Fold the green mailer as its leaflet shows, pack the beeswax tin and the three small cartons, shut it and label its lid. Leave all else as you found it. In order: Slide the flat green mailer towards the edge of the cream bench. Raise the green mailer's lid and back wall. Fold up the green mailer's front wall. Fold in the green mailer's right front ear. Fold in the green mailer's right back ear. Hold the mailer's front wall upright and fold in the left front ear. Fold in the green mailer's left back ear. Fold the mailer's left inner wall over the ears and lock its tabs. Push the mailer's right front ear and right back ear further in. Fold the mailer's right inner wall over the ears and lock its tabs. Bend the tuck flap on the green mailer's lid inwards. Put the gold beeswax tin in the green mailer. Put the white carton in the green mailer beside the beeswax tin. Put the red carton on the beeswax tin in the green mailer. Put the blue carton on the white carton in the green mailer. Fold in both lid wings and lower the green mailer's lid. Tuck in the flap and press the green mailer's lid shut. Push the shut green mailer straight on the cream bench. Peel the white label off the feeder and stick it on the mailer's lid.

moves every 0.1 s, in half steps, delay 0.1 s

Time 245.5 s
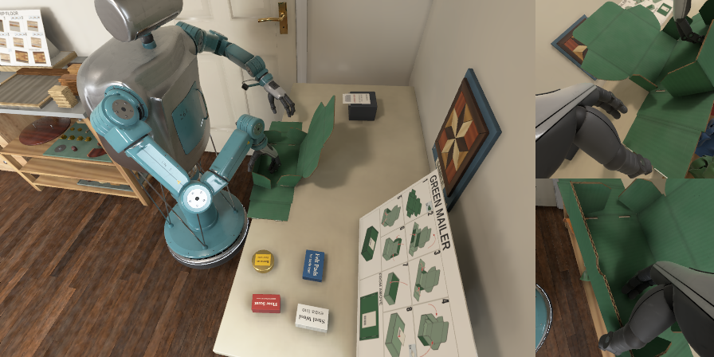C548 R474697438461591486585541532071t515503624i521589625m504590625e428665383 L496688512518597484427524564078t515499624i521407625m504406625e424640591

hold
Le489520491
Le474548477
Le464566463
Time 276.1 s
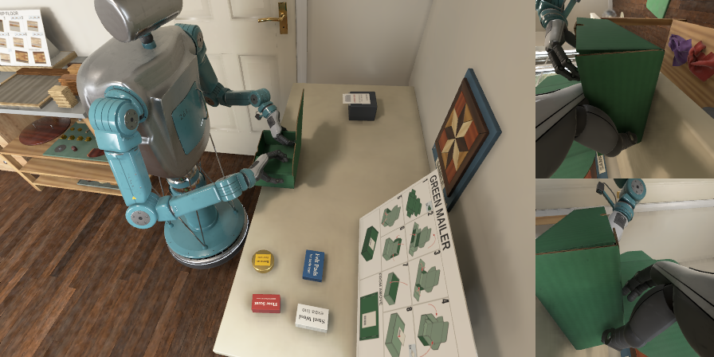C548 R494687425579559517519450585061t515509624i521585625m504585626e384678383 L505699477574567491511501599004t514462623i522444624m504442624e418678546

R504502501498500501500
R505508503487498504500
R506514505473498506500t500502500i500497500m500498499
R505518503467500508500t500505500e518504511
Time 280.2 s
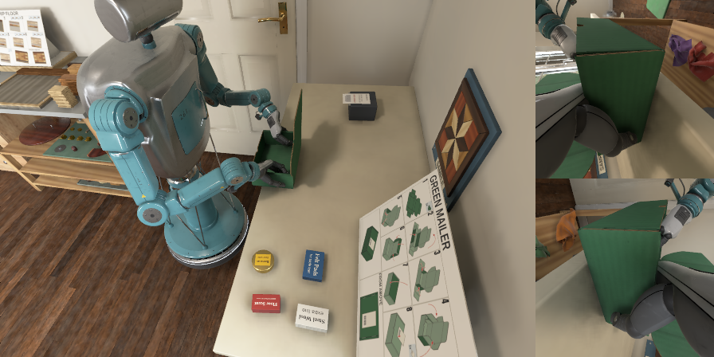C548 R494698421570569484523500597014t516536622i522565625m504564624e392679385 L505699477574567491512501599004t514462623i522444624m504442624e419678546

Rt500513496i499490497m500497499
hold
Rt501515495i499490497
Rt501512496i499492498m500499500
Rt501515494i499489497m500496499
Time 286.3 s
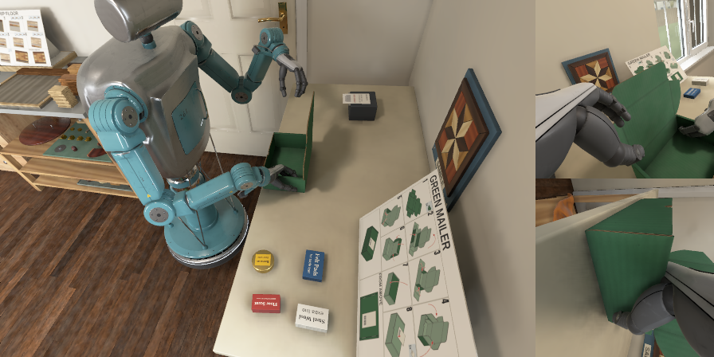C548 R504699416572567480527500596005t513537623i521556624m504558625e398678385 L508640478493578438416529546042t515482624i521425625m504425625e454670533

L568444469459478508500e522486495
L577450464466484504500e529482485
L575456465471488501500e530480489
L549474475481492500500e518486499
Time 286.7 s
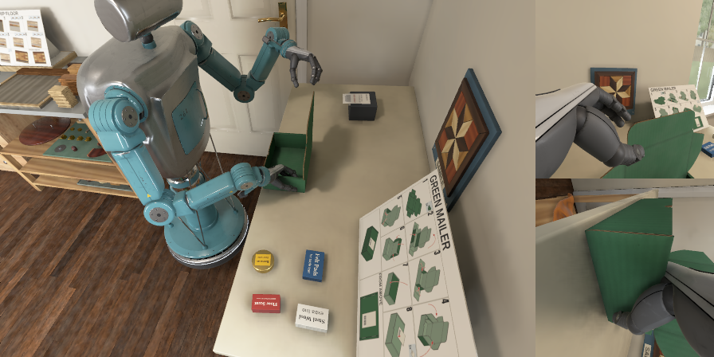C548 R504699416572567480527500596005t513537623i521556624m504558625e398678385 L522627471499557418409533524042t515482624i521425625m504425625e460666531

L520492490
hold
hold
hold
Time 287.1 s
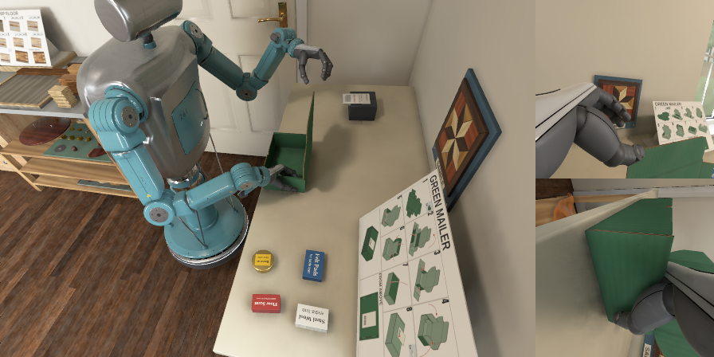C548 R504699416572567480527500596005t513537623i521556624m504558625e398678385 L526625469501552415408534520042t515482624i521425625m504425625e461665531

hold
hold
L504502501
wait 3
L497524482498498488500e475520499
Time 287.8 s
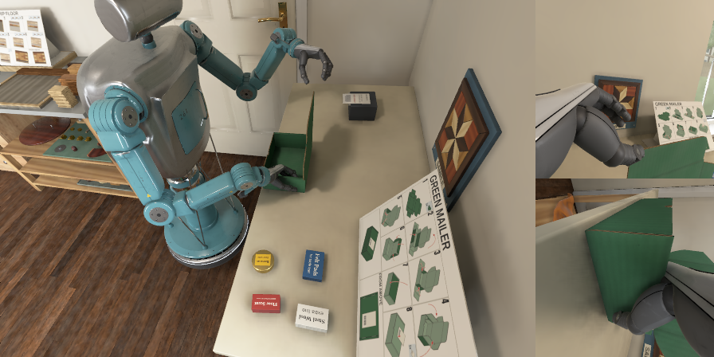C548 R504699416572567480527500596005t513537623i521556624m504558625e398678385 L526625469501552415408534520042t515482624i521425625m504425625e461665532

L489546466496498480500e453534510
L488552462497500482500e452532506
L492544467498500488500e463522497
L494540466498500494500e475514499
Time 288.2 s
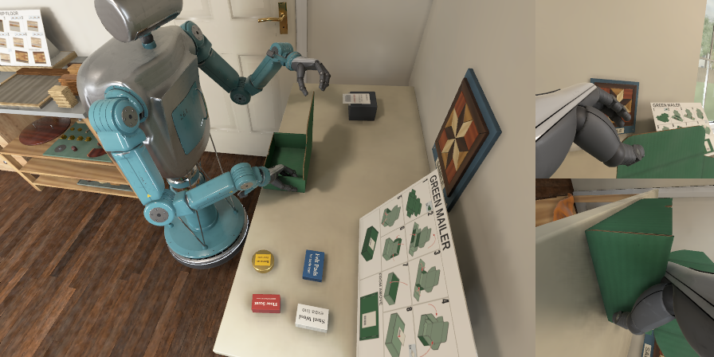C548 R504699416572567480527500596005t513537623i521556624m504558625e398678385 L524634462508550414413546518042t515482624i521425625m504425625e452671532

L495536470498500492500t500498500i500503500m500503500e479510513
L497526482494500475500t500497500i500502500m500501500e473512521
L496512493491502457500t501490499i500507499m500504499
L495506497488502447500t500496500i500504500m500504500
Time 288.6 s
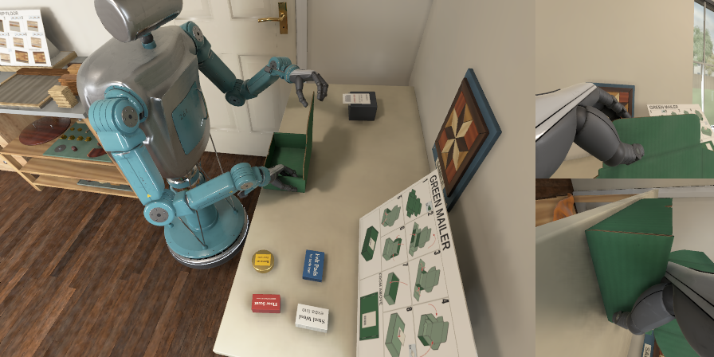C548 R504699416572567480527500596005t513537623i521556624m504558625e398678385 L523639458516544412423561517036t515478624i521428625m504427625e446673536

L496504499487500445500t500495500i500505500m500508500
L496506501490500453500i500504500m500504500e493490546
L501508504493498462500t500498500i500505500m500505500
L502508501493498464500t500495500i500505500m500505500e474522456
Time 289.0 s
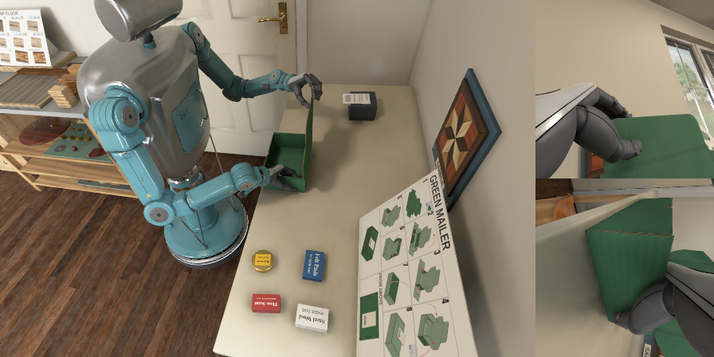C548 R504699416572567480527500596005t513537623i521556624m504558625e398678385 L522639458529530409448585511025t515474624i521433625m504433625e444673544

L496510499492500459500t500491500i500504500e459536412
L489514499490502453500t499502500i501500500m500505500e460528412
L487520500490500453500m500505500e476514434
L489528499491500457500m500505500e487506452
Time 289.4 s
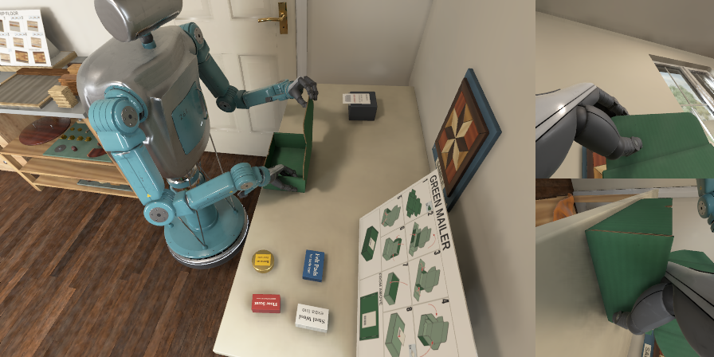C548 R504699416572567480527500596005t513537623i521556624m504558625e398678385 L520641459536513408476597505024t518473624i521429626m504439625e436678528

L494536500493500464500i500504499m500505500e495504462
L496544499496500472500i500506499m500505500
L501552498499500482500i499507499m500505500
L507562496500500487500t499496500i499510499m500501499
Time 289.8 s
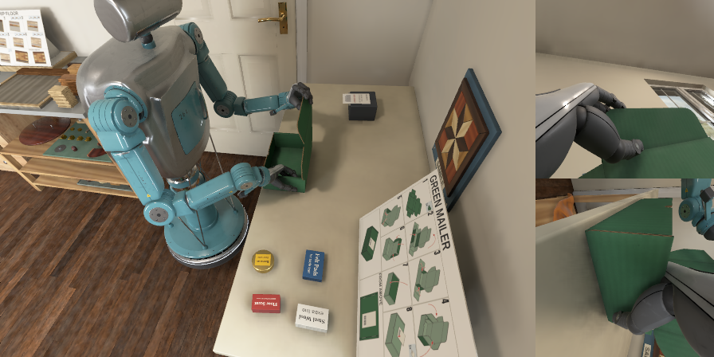C548 R504699416572567480527500596005t513537623i521556624m504558625e398678385 L518646459538500407497600499030t516475624i523417626m504443626e436679521

L515566493501500491500t501485496i498518497m500505496
L517556493501500491500t502475492i499520496m500510494
L513542494t502476491i499518496m501517492
L507530496m501519493
